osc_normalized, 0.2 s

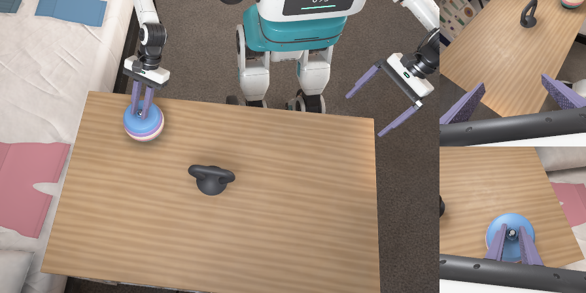R 329 -560 116, 48 -32 -82, -55 -83 0, 27. L 466 88 241, 25 -52 -82, -90 -44 0, 128. Camera 920 -370 1229, -37 4 -93, 11 99 0

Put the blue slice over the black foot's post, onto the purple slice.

[0.002, 0.001, -0.020, -0.004, -0.002, 0.000, 0.25, 0.000, 0.000, 0.000, 0.000, 0.000, 0.000, -1.00]
